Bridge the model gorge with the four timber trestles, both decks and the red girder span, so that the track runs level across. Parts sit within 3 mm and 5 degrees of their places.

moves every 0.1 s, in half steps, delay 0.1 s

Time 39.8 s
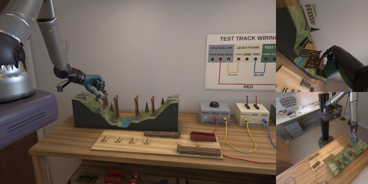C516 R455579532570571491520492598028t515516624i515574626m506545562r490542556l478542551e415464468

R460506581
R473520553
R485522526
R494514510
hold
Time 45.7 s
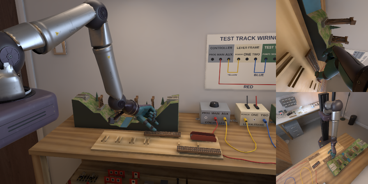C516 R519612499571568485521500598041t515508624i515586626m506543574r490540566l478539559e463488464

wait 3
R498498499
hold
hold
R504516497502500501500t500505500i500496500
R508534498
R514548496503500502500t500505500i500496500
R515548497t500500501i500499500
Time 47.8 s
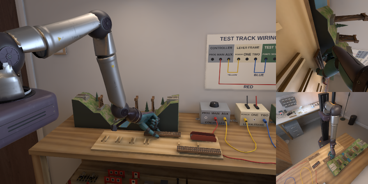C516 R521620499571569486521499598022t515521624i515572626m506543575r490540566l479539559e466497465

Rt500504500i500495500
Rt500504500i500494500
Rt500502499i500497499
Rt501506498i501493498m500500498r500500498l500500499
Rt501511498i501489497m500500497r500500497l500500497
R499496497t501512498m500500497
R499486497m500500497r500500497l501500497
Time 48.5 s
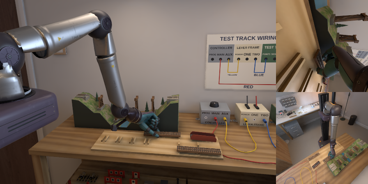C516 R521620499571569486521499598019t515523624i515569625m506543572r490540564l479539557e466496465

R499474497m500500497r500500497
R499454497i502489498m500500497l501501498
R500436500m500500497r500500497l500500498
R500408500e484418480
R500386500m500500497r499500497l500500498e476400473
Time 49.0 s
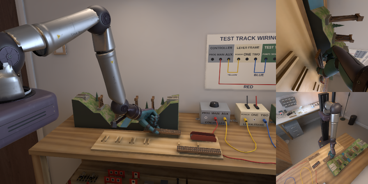C516 R521613499571569486520499598018t515523624i516569625m507543568r491540560l479540554e465488463

R496368500e467384465
R489360503m500500497r500501498l500501498e453382465
R471364516e433388472
R447378530498500499500e416402486
R418408548m500501499r499501499l500501499e404428504
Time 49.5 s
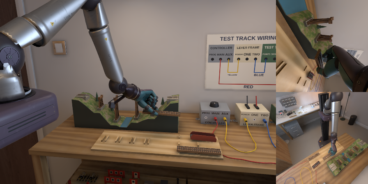C516 R518586501571569486520499598018t515523624i516569625m507543564r491541557l479541551e455466457

R397438562499500497500e399454522
R383466570e396480534
R376482575m500501499r500502499e398494539
R373490576e402504540
R375492577e407508535
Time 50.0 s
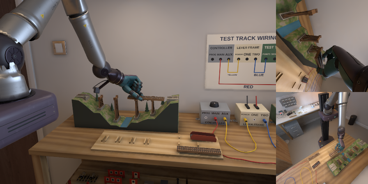C516 R499579513572568486520499598019t515523624i516569625m507545563r490543556l478541551e436461462

R375496577499500497500e414512532
R373496576e420516529
R372498578e426520525
R373496576e435522523
R373496576
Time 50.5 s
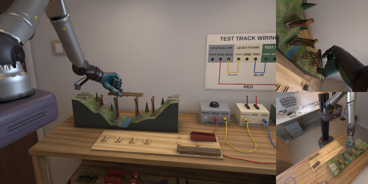C516 R472578530573567486520499598019t515523624i516569625m507545562r490543556l478541550e421463468

R374496574
R381498571498500499500
R388500566
R411508553
R435512539501500498500
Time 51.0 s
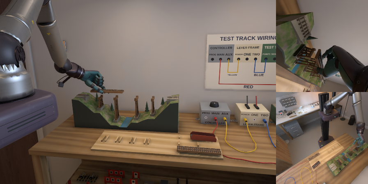C516 R451578543573567485520500598019t515523624i516569625m507545562r490543556l478541550e411469472

R463512521
R482506508
hold
R498498499
hold
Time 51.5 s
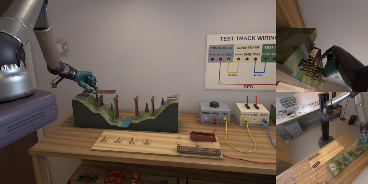C516 R444579547573566485520499598019t515523624i516569625m507545562r490543556l478541550e409472473

hold
R503508502
R504518505501502498500
R504524505
R503524502
R502518501
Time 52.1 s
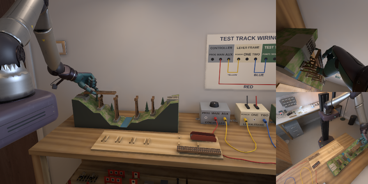C516 R444583548574566485521499598019t515523624i516569625m507545562r490543556l478541550e409475475

R501516498501500498500
R499516497
R499514497
R499510497
R499508497
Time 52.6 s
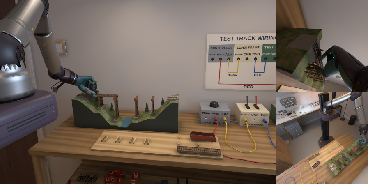C516 R444586548574565485521498598019t515523624i516569625m507545562r490543556l478541550e408478476

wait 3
Rt501508498i500492498
Rt500503500i500497500
Rt500499500i500501500
Rt500497500i501503500
Rt501495500i501505500
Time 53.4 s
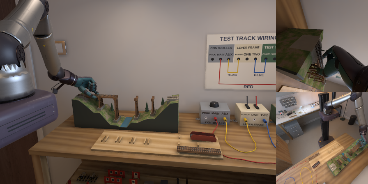C516 R444587548574565485521498598022t514521624i515571626m507545562r490543556l478541550e408479476

Rt501491500i500510500m500499505r500498504l501498502
Rt501495500i500507500m500498507l500498505
Ri499504500m500499508r500498507l500499504
Rm500500506r500500504l500499506
Rm500500505r500500502
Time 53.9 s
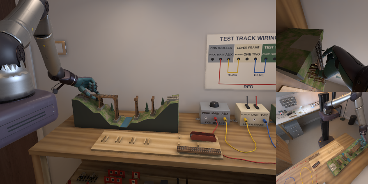C516 R444587548574565485521498598032t515514624i515579626m507544571r490541562l478539556e408479476

R502494497r500500502
R502480497r500500502l501500502
R505460496r500500502
R518440485501500503500r500500502
R536430468
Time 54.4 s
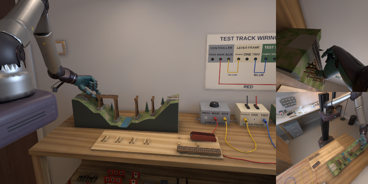C516 R445582548574566485521498598032t515514624i515579626m507543574r490541565l479539560e409475475

R566446443r500499501
R592474421500502504500
R608504409
R613522403502502505500
R614532401502500505500
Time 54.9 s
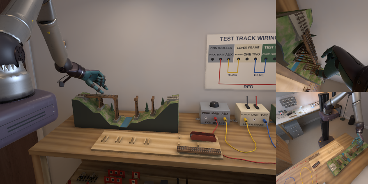C516 R463578533572568485522498598032t515514624i515579626m507543574r490540566l479539560e416465469

R614536401502500505500
R615536399
R615538399500500504500
R615538399500500504500
R615538399502500505500
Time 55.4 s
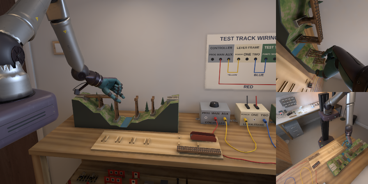C516 R483585516570569485522499598032t515514624i515579626m507543574r490540566l479539560e429464467

R615536399502502505500
R615536399502502505500
R614536401e616522464
R614538401500500504500e618524456
R614538401502500505500
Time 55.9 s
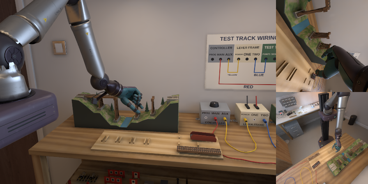C516 R505592498568572485522499597032t515514624i515579626m507543574r490540566l479539560e449468462

R614536401502500505500
R614536401502500505500
R614536401
R614538401500500504500
R614538401502500505500
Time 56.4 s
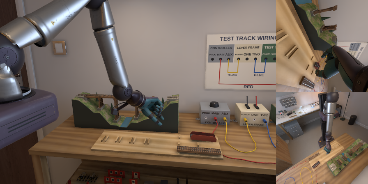C516 R528599479566574485522499597032t515514624i515579626m507543574r490540566l479539560e470474450

R612540402e595542411
R608540404
R591546418501500503500
R572546437501500503500
R543536460
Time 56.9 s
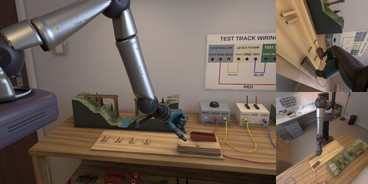C516 R548608462564576486523500597032t515514624i515579626m507543574r490540566l479539560e486483436

R523520479
hold
hold
hold
hold
R501510498
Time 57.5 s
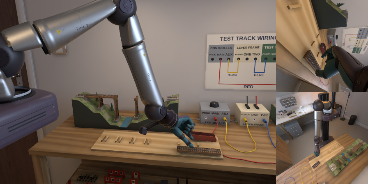C516 R551611460563576486523499597032t515514624i515579626m507543574r490540566l479539560e488486433

R503522499
R505534498
R508538498
R506538497
R506532497
